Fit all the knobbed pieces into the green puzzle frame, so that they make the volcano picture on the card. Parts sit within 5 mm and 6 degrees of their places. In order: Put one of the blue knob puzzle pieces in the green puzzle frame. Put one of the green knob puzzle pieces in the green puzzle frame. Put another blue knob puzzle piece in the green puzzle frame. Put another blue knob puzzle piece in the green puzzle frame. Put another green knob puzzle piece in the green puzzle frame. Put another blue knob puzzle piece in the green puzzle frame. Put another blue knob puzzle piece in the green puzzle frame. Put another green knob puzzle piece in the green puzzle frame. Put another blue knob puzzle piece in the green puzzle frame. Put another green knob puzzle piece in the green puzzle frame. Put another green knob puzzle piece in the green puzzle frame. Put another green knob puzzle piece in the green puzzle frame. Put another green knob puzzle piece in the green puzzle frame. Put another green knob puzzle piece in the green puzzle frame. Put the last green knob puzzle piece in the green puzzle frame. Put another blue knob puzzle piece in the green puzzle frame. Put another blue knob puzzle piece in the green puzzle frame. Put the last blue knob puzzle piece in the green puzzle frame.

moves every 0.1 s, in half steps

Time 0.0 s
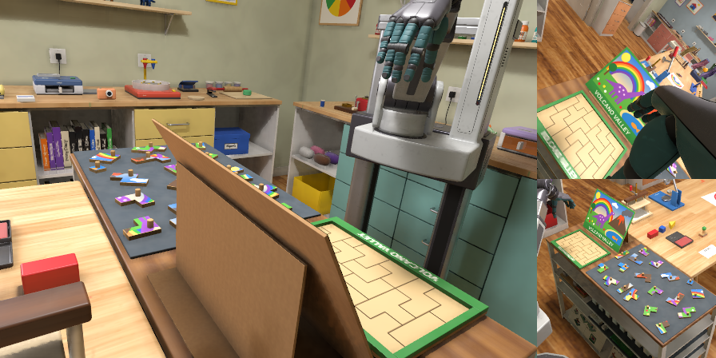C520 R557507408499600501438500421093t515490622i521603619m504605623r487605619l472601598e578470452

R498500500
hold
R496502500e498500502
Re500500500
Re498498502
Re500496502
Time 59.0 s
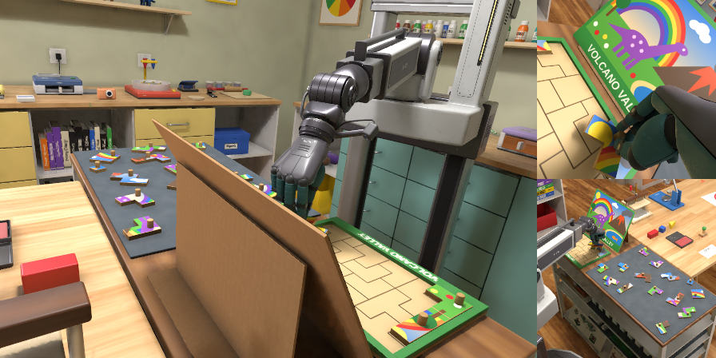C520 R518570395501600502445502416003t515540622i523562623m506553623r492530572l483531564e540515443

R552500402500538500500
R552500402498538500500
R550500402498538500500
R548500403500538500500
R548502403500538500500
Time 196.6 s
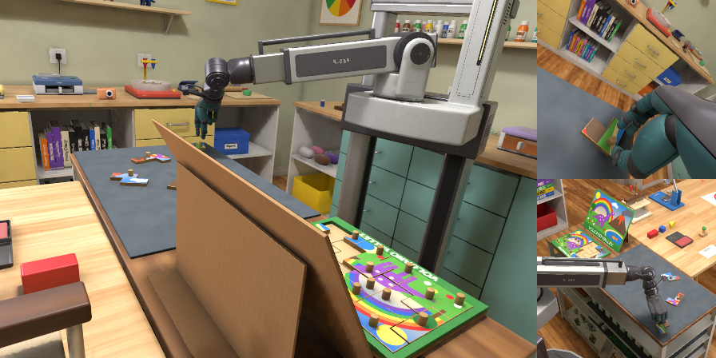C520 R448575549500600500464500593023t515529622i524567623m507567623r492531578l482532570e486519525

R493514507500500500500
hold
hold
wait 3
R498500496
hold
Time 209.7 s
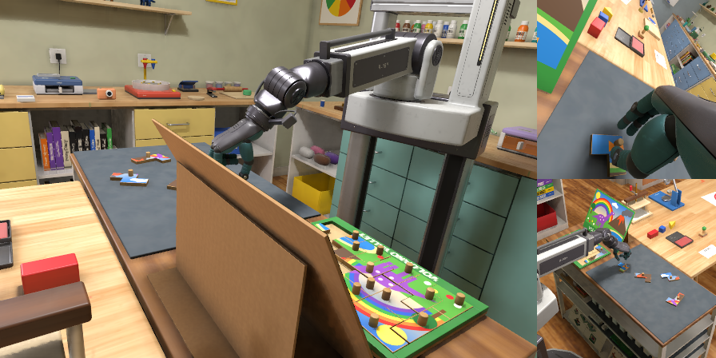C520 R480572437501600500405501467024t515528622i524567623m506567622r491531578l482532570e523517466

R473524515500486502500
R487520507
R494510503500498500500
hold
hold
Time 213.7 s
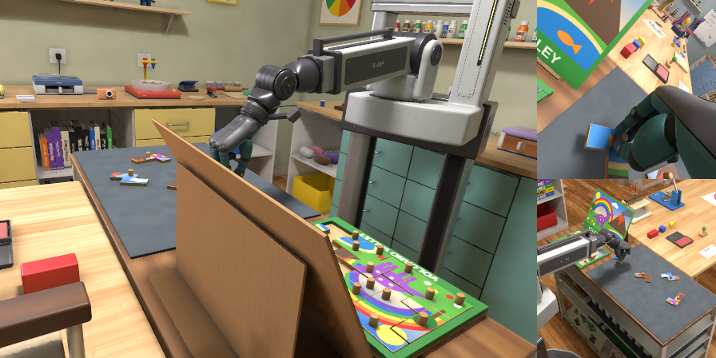C520 R483570434500600501424501435004t515538622i524557622m506557623r492529572l483531564e520515470

R524500483498462498500
R524500483498462498500
R525500485500462498500
R527502487500462500500
R527502487500462500500
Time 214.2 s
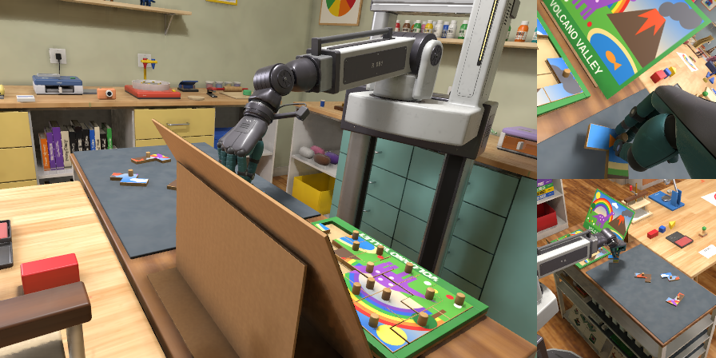C520 R490570430500600501451501413004t515538622i524557622m506557623r492529572l483531564e520515471

R527502487500462498500
R525500487500462498500
R525500489500462498500
R527500491500462498500
R527502491500462498500
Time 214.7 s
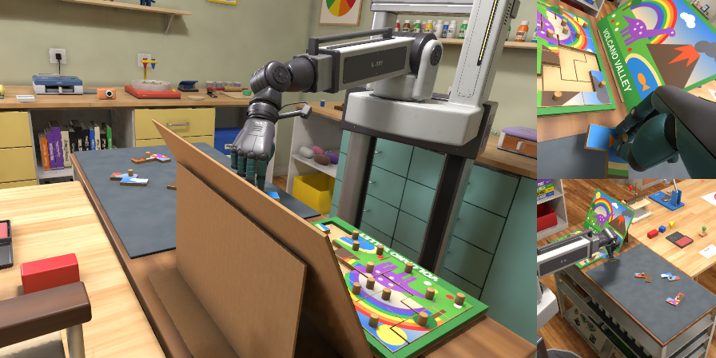C520 R497570427500600501480501402004t515538622i524557622m506557623r492529572l483531564e518515470

R527502491500462498500
R527502491502462498500
R527500493502462498500t499503499
R527500493500462498500
R529502493500462500500
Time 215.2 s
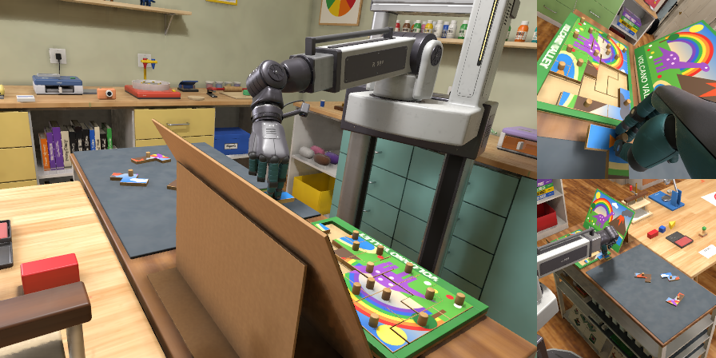C520 R505570425500600501519501402005t515538622i524557622m506557623r492529572l483531564e515515466

R529502493500462500500
R527500493502462498500
R528500495502464498500
R530500495500464498500
R530500495500462500500
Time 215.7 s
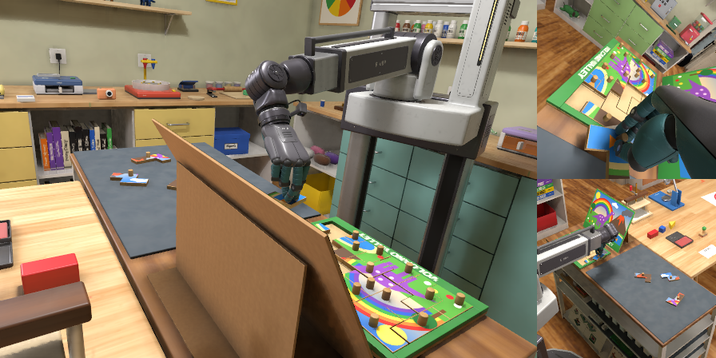C520 R513570423499600502549502413005t515538622i524557622m506557623r492529572l483531564e515515460

R527500493502462500500
R528502495502462500500
R530500495500462498500
R530500495500462498500
R528500495502464500500
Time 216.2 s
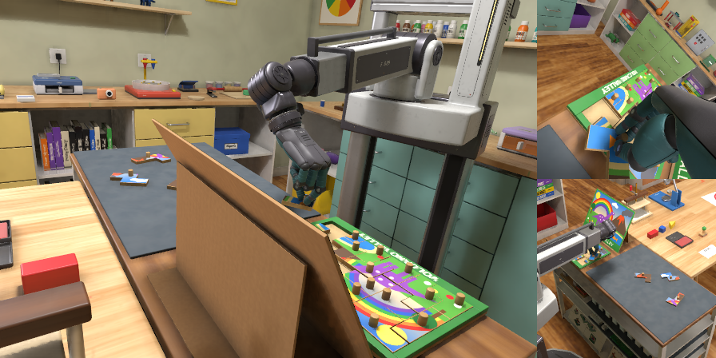C520 R522570421498600501578502438005t515538622i524557622m506557623r492529572l483531564e516515453

R529500493502464500500
R529500493500462500500
R528500495500462500500
R528500495502462498500
R527500493502464498500
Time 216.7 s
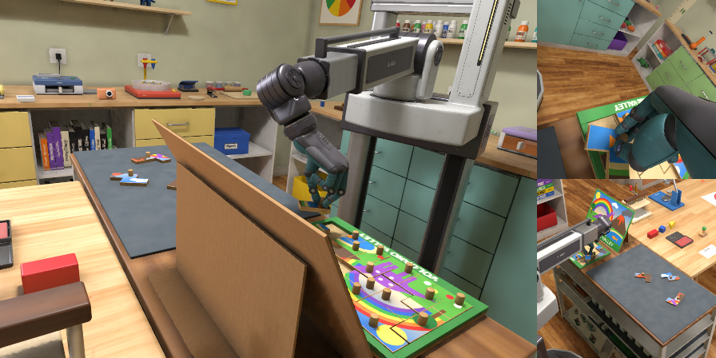C520 R530570420497600501595503469005t515538622i524557622m506557623r492529572l483531564e520515443

R529500493500464500500
R529500493500462500500
R527502493502462500500
R525506491502466500500
R521514494500470500500
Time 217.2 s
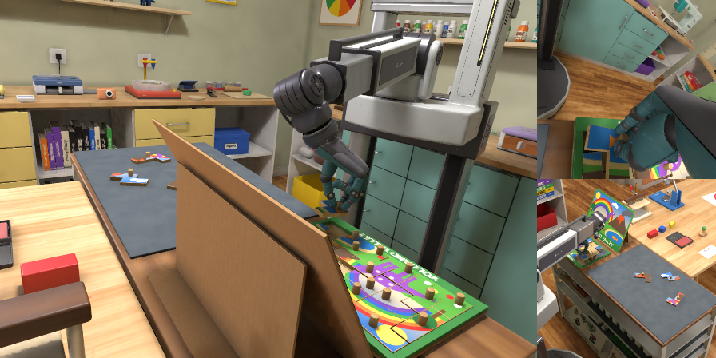C520 R537570418497600501600503500005t515538622i524557622m506557623r492529572l483531564e526516433

R517520494500476500500
R510522497500484500500
R506518497500492500500
hold
R498502500
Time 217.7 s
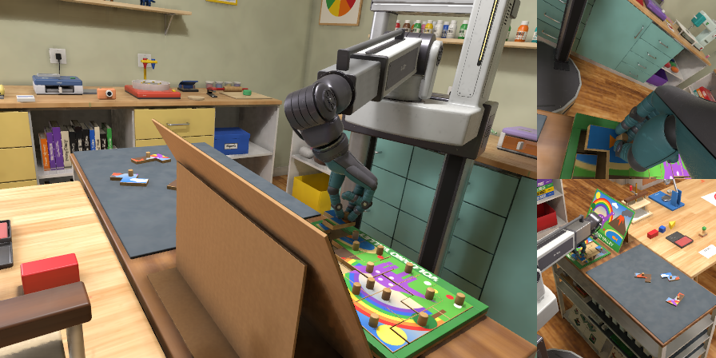C520 R541575417496600500599504516005t515538622i524557622m506557623r492529572l483531564e529520429

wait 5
R496498500
hold
R498500500
hold
hold
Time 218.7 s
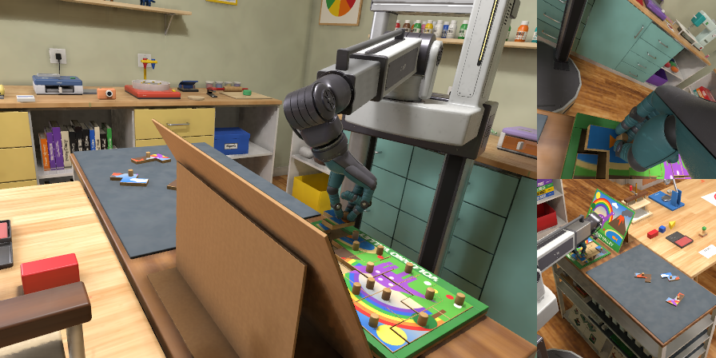C520 R541575417496600500599504515005t515538622i524557622m506557623r492529572l483531564e529520429

R498506500502500498500
R498514502502502496500
R498520502
R498520500
R498518500
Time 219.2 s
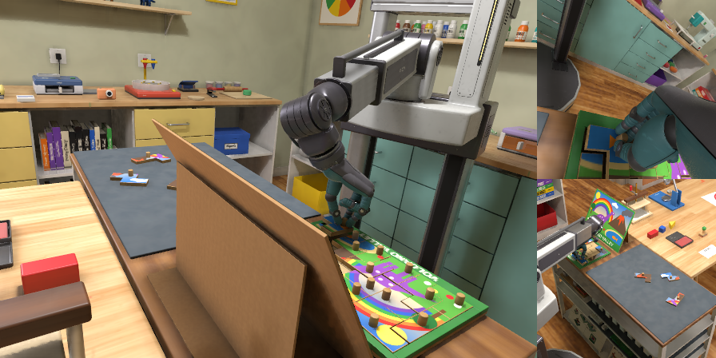C520 R541579417498600501599502515005t515538622i524557622m506557623r492529572l483531564e528523429

R498514500
R500510502
R500506504500498500500
R500506504
hold
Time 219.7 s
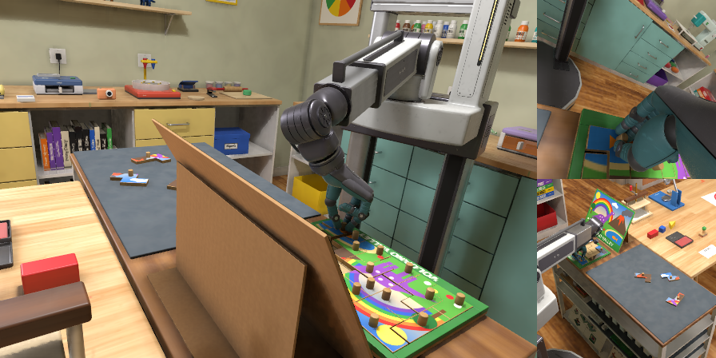C520 R541582418498600501599502515005t515537622i523557622m506557623r492529572l483531564e528526430

R500502500
hold
R498502500
hold
R498500500
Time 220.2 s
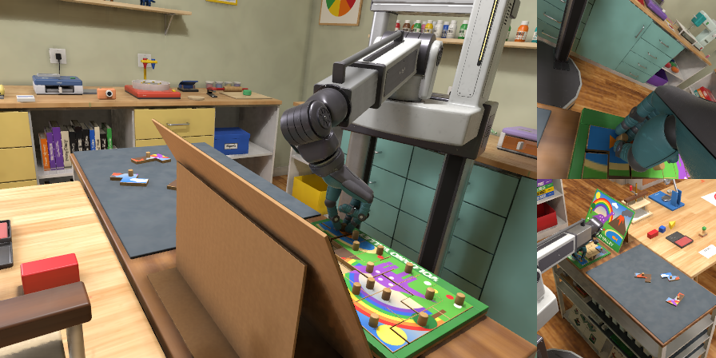C520 R541582418498600501599502515005t515537622i523557622m506557623r492529572l483531564e528526430

hold
Rt500502500m500499500r500500499
Rt499500500i500499500m500499500r500500501l500500501
Rt500499500i500501500m500501500r499500500l499500500
Rr500500499l501500500
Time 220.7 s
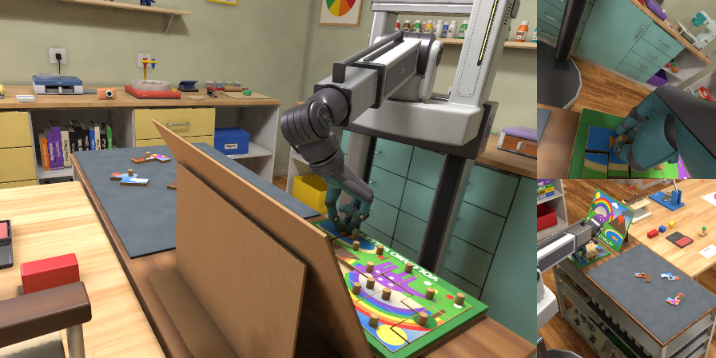C520 R541582418498600501599502515007t514536623i523558622m506558623r492529572l482531564e528526430

Rt500499500i500502501m500502500r500500499l501500500
hold
Rt500495500i500505501m500505500r500500501
Rt500493500i500508501m500508500r500501503l500501502
Rl500501504
Rt501496499i500504500r500501503
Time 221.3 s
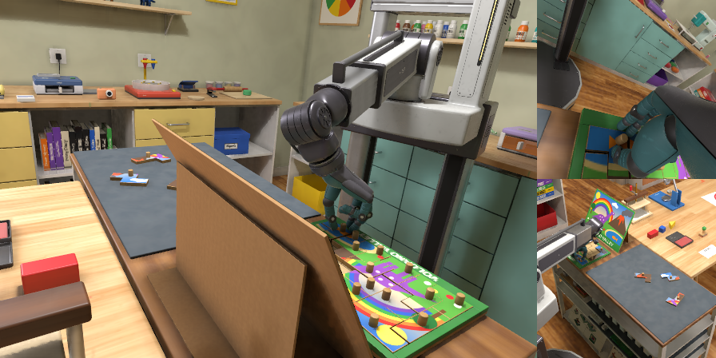C520 R541582418498600501599502515022t514529623i524566623m506567623r492530575l482532566e528526430

Rr499501503
Rl500501502
Rl500501502
Rr500500501l500501502
R498490500
R498474500
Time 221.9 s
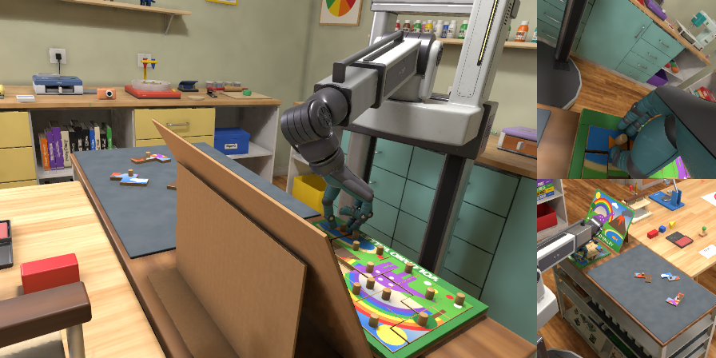C520 R541581418498600501599502515024t515528622i524567623m506567623r491531578l482533569e528525430

R484462506500504500500l500500501
R463454516500510500500
R441458528500518498500
R417472537500524498500
R406486544500528500500
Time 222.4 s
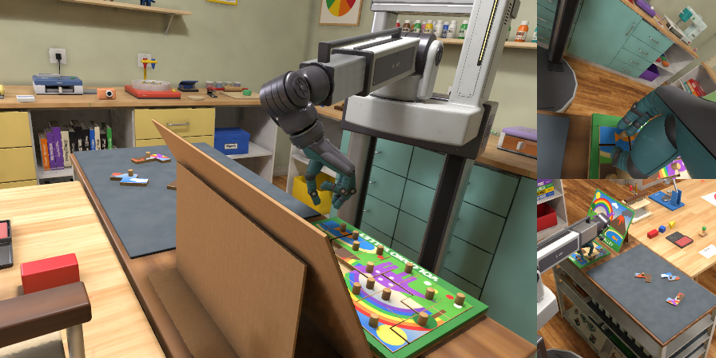C520 R530571423499600501600501503024t515528622i524567623m506567623r491531578l482532570e518517437

R402494544500528500500
R402498544500528500500
R400502544500528500500
R402502544500530500500
R402500544500530502500
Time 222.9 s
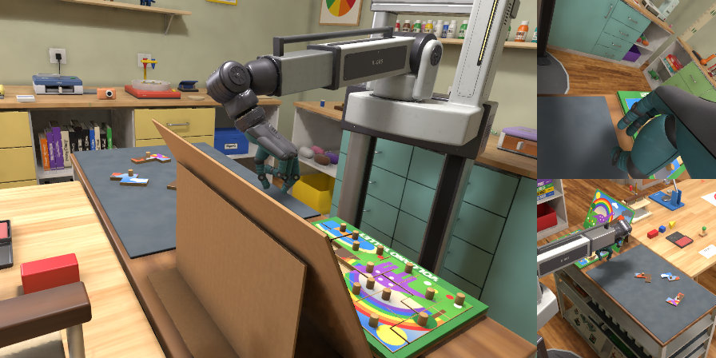C520 R504570436500600500597500476024t515528622i524567623m506567623r491531578l482532570e495517454

R400500544500528502500
R402500544500528502500
R402500544500528500500
R402500544500530500500
R402502544500530502500
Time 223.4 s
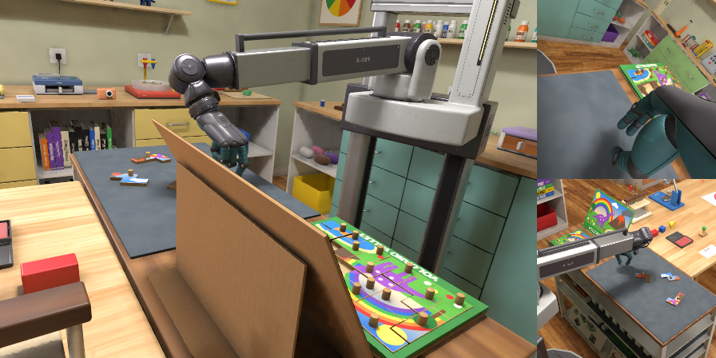C520 R478570448501600500587499451024t515528622i524567623m506567623r491531578l482532570e473517470

R402504544500528502500
R410510541500526502500
R423518534500522502500
R442524524500516500500
R465524514500510500500
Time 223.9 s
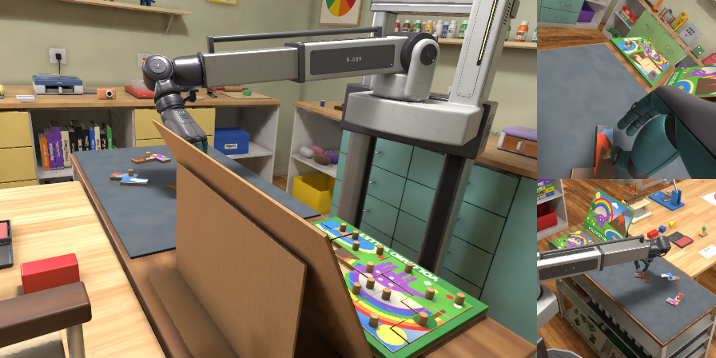C520 R456574459501600499574499433024t515528622i524567623m506567623r491531578l482532570e456520483

R484518506500506502500
R496510502
hold
hold
hold
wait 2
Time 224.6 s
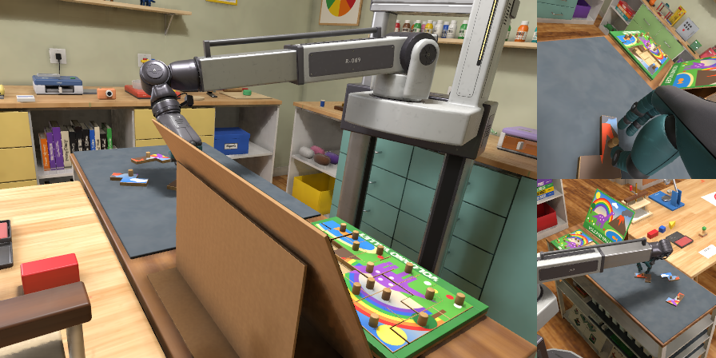C520 R454576460500600499573500431024t515528622i524567623m506567623r491531578l482532570e455522484

R500500498
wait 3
R500508500
R500516500
R500522500
R500522498
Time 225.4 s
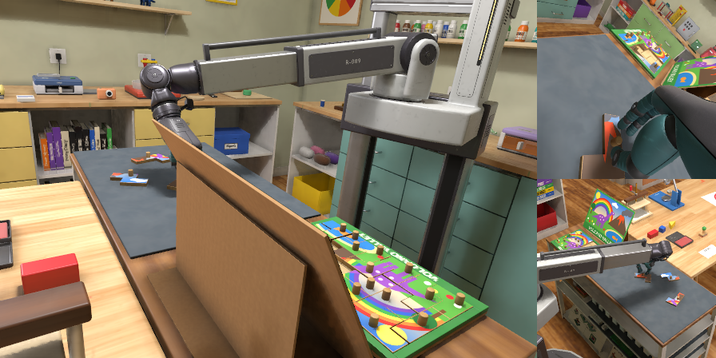C520 R454579460500600499573500431024t515528622i524567623m506567623r491531578l482532570e455525484

R500518498
R500512500
R500506500
hold
hold
Rt500501500i500499500m500497499
